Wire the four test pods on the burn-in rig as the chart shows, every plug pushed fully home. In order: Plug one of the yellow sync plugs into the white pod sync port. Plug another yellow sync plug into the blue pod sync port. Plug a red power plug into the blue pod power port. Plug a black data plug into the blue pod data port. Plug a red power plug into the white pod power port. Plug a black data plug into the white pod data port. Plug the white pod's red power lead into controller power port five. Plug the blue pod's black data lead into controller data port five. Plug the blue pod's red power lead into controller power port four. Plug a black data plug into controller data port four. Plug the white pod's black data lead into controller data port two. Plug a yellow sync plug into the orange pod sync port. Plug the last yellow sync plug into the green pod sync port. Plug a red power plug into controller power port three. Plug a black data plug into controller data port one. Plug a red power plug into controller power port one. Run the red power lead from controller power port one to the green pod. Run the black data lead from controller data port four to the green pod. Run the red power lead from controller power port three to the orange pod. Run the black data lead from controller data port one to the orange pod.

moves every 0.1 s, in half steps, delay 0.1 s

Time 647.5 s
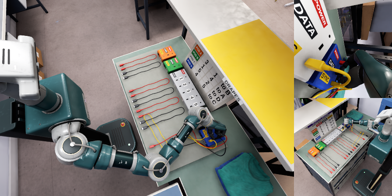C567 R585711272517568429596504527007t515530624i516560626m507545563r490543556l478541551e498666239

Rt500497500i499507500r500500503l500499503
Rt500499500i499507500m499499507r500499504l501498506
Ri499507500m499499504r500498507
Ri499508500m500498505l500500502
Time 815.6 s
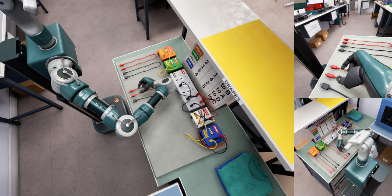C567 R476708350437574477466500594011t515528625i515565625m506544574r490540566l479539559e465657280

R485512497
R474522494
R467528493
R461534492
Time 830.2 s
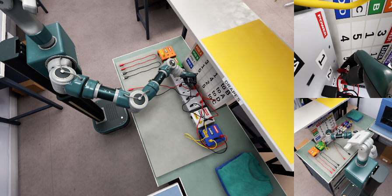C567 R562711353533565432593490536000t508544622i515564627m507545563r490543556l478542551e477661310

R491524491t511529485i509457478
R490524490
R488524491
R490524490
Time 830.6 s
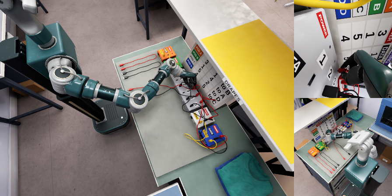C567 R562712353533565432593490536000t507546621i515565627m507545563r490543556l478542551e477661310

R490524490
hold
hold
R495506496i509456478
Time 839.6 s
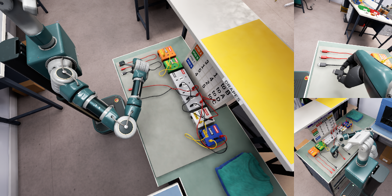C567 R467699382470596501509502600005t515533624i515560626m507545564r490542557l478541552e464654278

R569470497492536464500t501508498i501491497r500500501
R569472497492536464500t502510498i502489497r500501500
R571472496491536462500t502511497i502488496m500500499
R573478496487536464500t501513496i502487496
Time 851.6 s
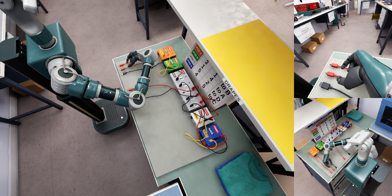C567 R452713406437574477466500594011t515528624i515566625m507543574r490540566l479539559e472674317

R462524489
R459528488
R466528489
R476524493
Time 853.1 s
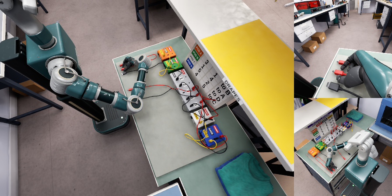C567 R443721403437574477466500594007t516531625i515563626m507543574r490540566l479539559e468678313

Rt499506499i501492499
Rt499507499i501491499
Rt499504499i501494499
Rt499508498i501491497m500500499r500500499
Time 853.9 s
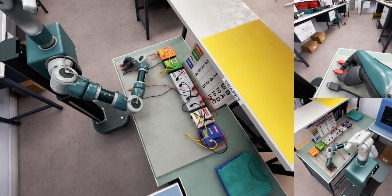C567 R443721403437574477466500594000t517535625i516558626m507543571r490540564l479540557e468678313

Rm500500497r500500497l501501498
Rm500500497r500500497l500500498
hold
R495498498m500500497r500501497l500500498
R496490497499500498500
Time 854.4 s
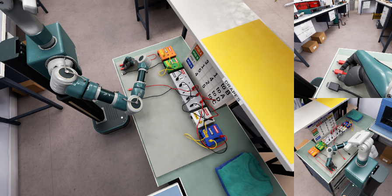C567 R443721403437574477466500594000t517535625i516557626m507543567r490540560l479540554e468678313

R504472498501506493500m500500497r500501498l500501498
R514454497502512487500t501512496i502487495r500501498
R525442491505520479500t500508498i501491497m500501498l500501499
R535434490505528472500t501509498r499502499e515448444
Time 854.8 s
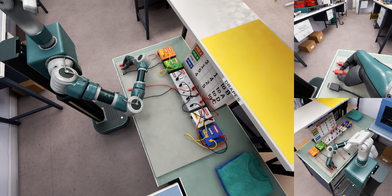C567 R444717403440577480470501595000t516535624i516558626m507544564r490541557l479541552e469676309

R545432487505532468500m500501500r499501500
R552436487504534466500
R563444486500536463500t501510497
R574452485498538462500t501512496i502489496
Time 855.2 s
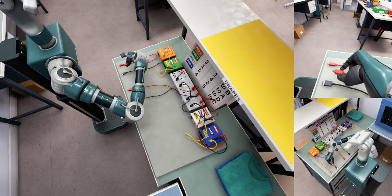C567 R455704400455589495491501600002t516535625i516558626m507545564r490542557l478541551e471665298

R583460484495538462500t501510497i502490497
R589466483493536463500t501509497i502491497
R592468484491536462500i502490497
R592468484491536462500t501511497i501488496r500501500
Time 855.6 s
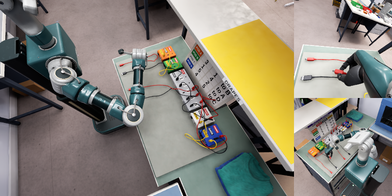C567 R473695397480598501519503598001t516535625i516559626m507545564r490542557l478541551e472656291

R592472484489536463500t501513496i501486495m500500499
R594476485487536464500t502514495i502485494r500501499
R599484485484536466500t502516495i503484494
R603492485480536468500t502518494i503483493e518482533
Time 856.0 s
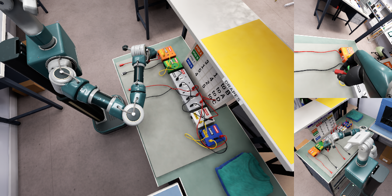C567 R494689393506600495544502590001t516535625i516558626m507545563r490543556l478541551e474651292

R609498486475536470500e522482545
R611502487473536471500t502517494e523486556
R611506487472536474500e522492561
R613508486472536474500e520494566
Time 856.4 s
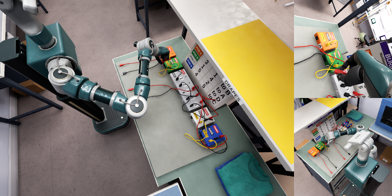C567 R517688389523594476566504575001t516536625i516558626m507545563r490543556l478541551e478648301

R613508486472536474500e519494576
R609512484472536474500e514496576
R595520482473534476500
R576534481475530479500
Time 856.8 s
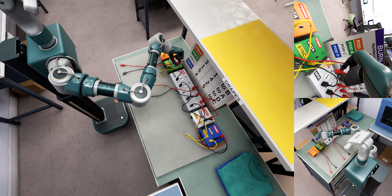C567 R541690385529583452584503555001t516536625i516558626m507545563r490543556l478541551e482646315

R550546479477524483500
R529554477480518488500t501517494i503482493
R514552479485512493500
R506542485491508496500t501515495i503485495
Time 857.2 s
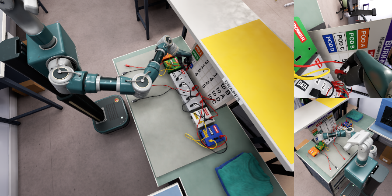C567 R554697380528570434592499539001t516535625i516558626m507545563r490543556l478541551e482649327

R501528490t500510497i502489497l500501499
R498514496499502498500t500508497i502491497l500501500
R497506499i501490497m500500501r500500501l500500501
hold
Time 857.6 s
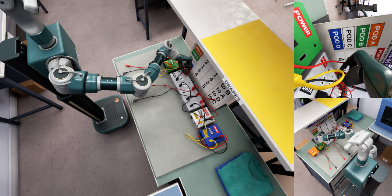C567 R555704377527567431594499535001t515535625i516558626m507545563r490543556l478542551e481652329

Rl501499501
hold
R497500499
R497502499500496496500
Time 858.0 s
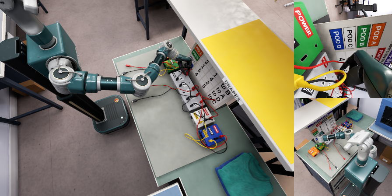C567 R555704377527567430594499535002t515535624i516558626m507545564r490543557l478541552e481653330

R496508497501490493500
R496510497501488490500
R496510497501490490500
R496506500502494495500
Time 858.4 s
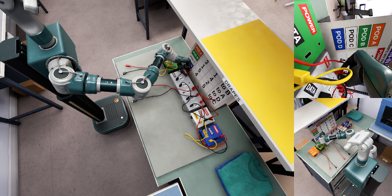C567 R555706377534566433591494541002t515535624i516558626m507545564r490543557l478541552e481654326

R496502502
R498498501
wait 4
R497496499
hold
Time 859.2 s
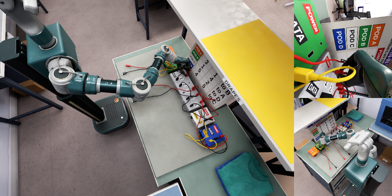C567 R555707377536566434590492542002t515535624i516558626m507545564r490543557l478541552e481655325

hold
hold
R497500504498500496500
R496502505e499500507
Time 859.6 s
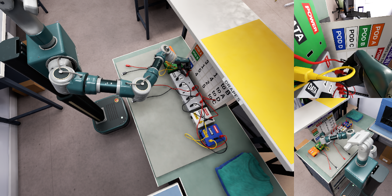C567 R555706377537566434590492542002t515535624i516558626m507545564r490543557l478541552e481654324

R496506505500498496500e501498506
R496506502
R498506501499500498500
R498504501
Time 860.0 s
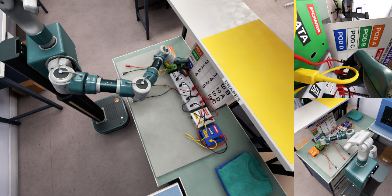C567 R555707377539564434590490543002t515535624i516558626m507545564r490543557l478541552e481654325

R496504502t501509498
hold
Rt502511497i502489496
Rt502512497i502487496r500500499l500500499
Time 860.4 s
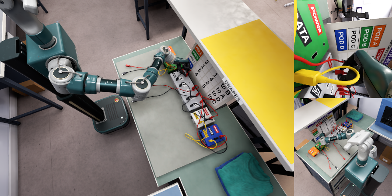C567 R555708377539564433590490543001t514535624i516558626m507545564r490543557l478541552e481654326

Rt503516495i503483494
R496504500t504524491i504475489
R495508498t505532485i506468483
R492512498m500500499
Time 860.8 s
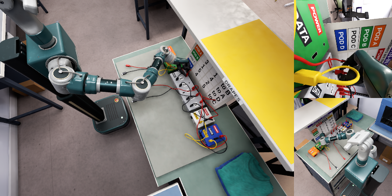C567 R555708377539564434590490543000t514536624i517558626m507545564r490543556l478541551e481655326

R492514498i506468483
R492516498l500501500
R494518497
R493516495
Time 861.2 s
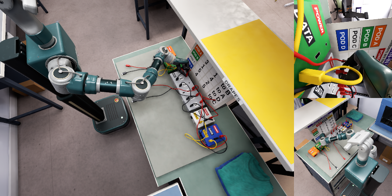C567 R554709377539564434590489543000t512538624i516559626m507545563r490543556l478542551e480655325

hold
hold
hold
R493514495t507531485i507465481
R493516495i507464481
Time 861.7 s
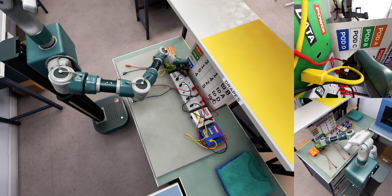C567 R554709377539564434590489543000t512538623i516559626m507545563r490543556l478542551e480656325

R493518495
R492520493
R492520493
R491520491
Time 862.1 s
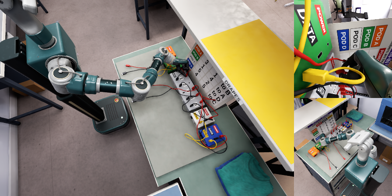C567 R554710377540564434590489543000t511539623i516559626m507545563r490543556l478542551e480656325

hold
hold
hold
R493520492
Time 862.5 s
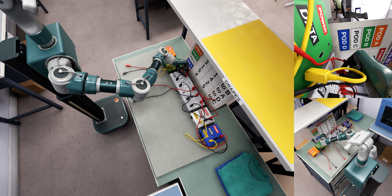C567 R554710377540564434589489543000t510539623i516560627m507545563r490543556l478542551e480656325

R492522490
hold
R490524490
hold
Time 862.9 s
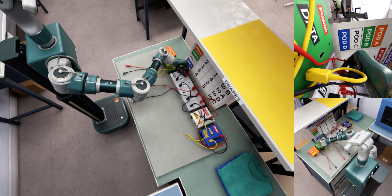C567 R554710377540564434589488543000t509540623i516560627m507545563r490543556l478542551e480656325

R490524490
R492518490
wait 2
R495506496t509527488i507465483m500500501l500499500
R499496498t507515495i504477491m500498503r500498504l501498502
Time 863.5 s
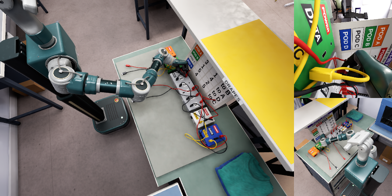C567 R554711377540564434589488543000t510540623i516560627m507545563r490543556l478542551e480657325

R500494500t505497500i500496497m500498508r500496505l501498506
Rt504491501i499503499m499499509r500499505l501498507
R496500500t503491501i497504499r500500503
Rt502492501i498503499m500500502r500500502
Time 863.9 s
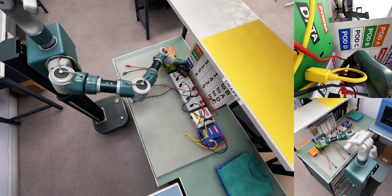C567 R554711377539564434590490543002t514535624i516561626m507543571r490540561l479539557e480656325

Rt500497500m500501502r500500502l500500502
Rr500500502
Ri499500500r500500502
Rr500500502
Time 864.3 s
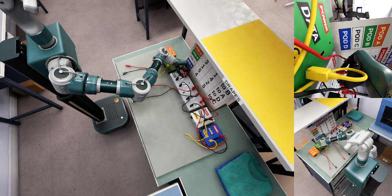C567 R554711377538564433590490543010t515529624i515564625m506544574r490540564l478539560e480656325

Ri500499500
Rt500501500i500499500
R496498502
R494494506t500508498i501493498m500500499r500500499l501500498
R491488512t499500500i500500501m500499500r499500500l501500500
R485478522t500498501i500501501r500500501
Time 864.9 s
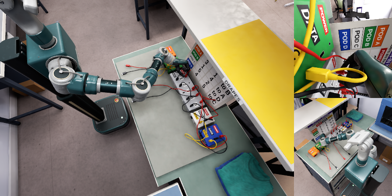C567 R553710378538564434590490543005t515533623i515562625m506544574r490540566l479539559e480656325

R477470529503498501500t500495501i500502500m500500501r500500501
R464460531507494505500
R451452527515488510500e508474473
R436446524522482515500e504474450
